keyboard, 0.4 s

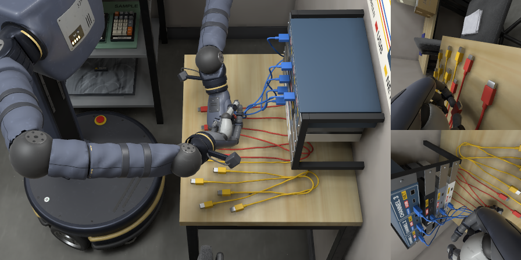R 69 1147 818, 35 -18 92, 38 92 4, 0, tips 15 36 122, 16 56 123, 6 44 73, -10 40 65, -22 39 58. L 62 1372 886, 52 85 -11, 30 -6 95, 4, tips 18 -33 106, 18 -60 107, 7 -43 68, -10 -40 61, -21 -40 55. Camera 1394, -2 84 55, 100 3 0

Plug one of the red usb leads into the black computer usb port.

R> a21 f14 w3 k9 q13 l4 z11 L> a11 r19 w5 i8 e12 l7 x4 middle 0 -1 -3 ring 0 -1 -1 little -1 -2 -3
